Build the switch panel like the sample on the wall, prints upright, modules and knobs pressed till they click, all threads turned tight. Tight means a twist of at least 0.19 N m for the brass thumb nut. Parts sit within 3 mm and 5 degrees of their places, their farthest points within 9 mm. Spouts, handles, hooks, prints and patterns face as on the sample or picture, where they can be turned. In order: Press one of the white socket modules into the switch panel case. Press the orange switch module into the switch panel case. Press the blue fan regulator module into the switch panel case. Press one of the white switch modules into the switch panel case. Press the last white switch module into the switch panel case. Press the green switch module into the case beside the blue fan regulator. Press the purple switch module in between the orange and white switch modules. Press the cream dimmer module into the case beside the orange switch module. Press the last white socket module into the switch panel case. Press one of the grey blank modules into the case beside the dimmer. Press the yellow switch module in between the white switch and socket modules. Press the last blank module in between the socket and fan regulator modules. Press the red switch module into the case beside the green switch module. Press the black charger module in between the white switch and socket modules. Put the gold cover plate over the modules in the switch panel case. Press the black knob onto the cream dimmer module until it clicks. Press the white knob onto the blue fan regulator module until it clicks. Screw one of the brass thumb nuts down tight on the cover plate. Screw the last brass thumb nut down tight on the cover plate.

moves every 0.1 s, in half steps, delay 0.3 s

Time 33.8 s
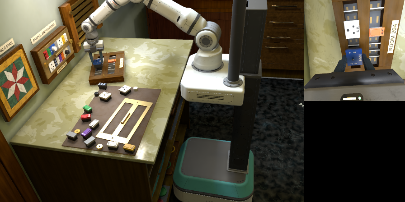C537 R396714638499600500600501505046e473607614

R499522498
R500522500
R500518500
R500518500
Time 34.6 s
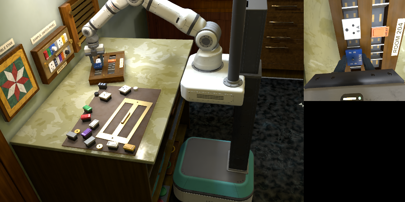C537 R396721638501600500600499505046e470611614

R503528501
R503534501
R503536501499502498500
hold
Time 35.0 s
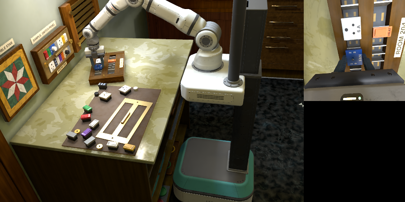C537 R396723638500600500600500505046e470612614

hold
R502514499
R502502499499500498512
R502500499
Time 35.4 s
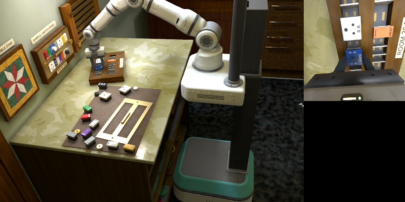C537 R396724638500600500600500505046e469613614

R502498499
R502498499
hold
hold
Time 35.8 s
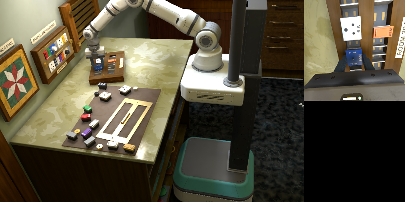C537 R396724638500600500600500505048e470612614

hold
R500490496
R502480487500498500500
R504468466500492500500
R506464441500486500500
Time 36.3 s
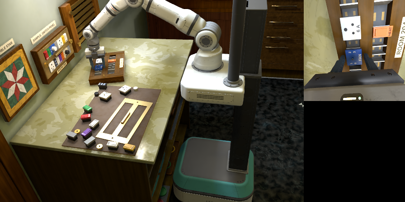C537 R396724638500600500600500505058e470612614

R507474411500480500500
R511488386500476500497
R511496370500472500500
R512498362500470500500
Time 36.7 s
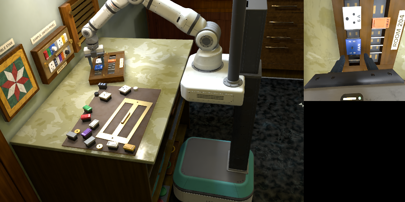C537 R397718629500600500599500512058e471607610

R514500361499468498500
R514500361499468498500
R513500360498468501500
R513500360498470501500
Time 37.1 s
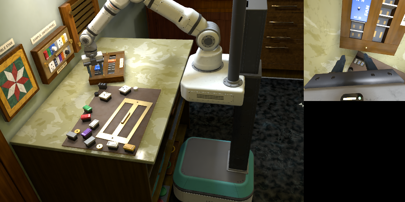C537 R400717602500600501595500532055e473601597

R514498361499470498500
R512498362499470498500
R511500361498468501500
R513500360498468501500
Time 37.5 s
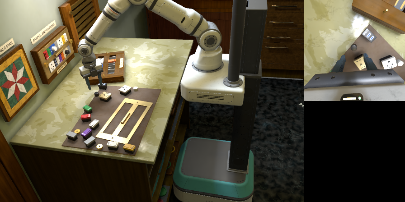C537 R402717577500600500587500550055e474598582

R514500361500470500500
R512500362500470500500
R512504371497472499500
R511508386497474499500
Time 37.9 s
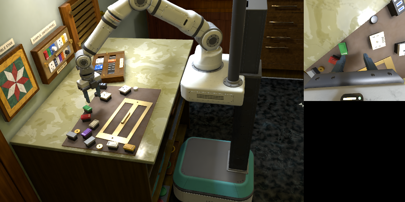C537 R406717544500600500571500570055e475599566

R508514413500480500500
R505518440500486500500
R503516469
R500508488
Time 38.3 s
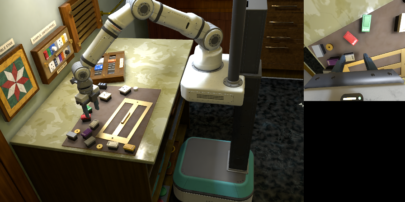C537 R408718519500600500556500583055e476604553

hold
R500502500
hold
hold
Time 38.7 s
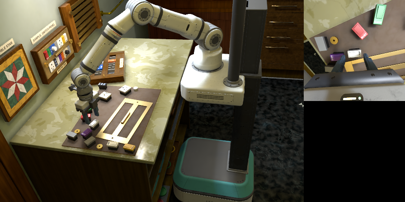C537 R409721513501600500553499585055e476608548

R501504502498498501500
R501512502498496501500
R501522502
R500530500
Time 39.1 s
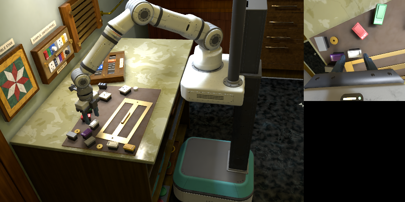C537 R409721513500600500553500585055e476608548

R500528500
R502518499501500502460
R502508499501500502460
R500502500500500500460
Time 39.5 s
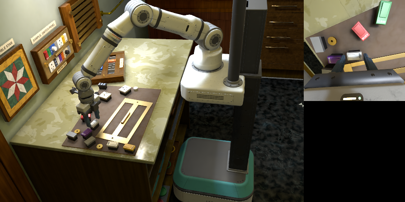C537 R409726513500600499551500586055e475610547

R498500501500500500460
R500498500500500500490
R501490502500500500490
R501476506500502500490
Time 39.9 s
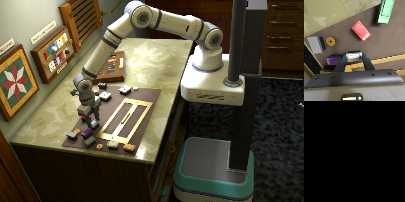C537 R409728513500600500551500586046e474611547

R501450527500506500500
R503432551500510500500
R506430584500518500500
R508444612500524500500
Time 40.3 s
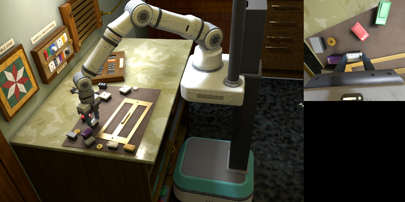C537 R409725514500600500552500585046e475610548

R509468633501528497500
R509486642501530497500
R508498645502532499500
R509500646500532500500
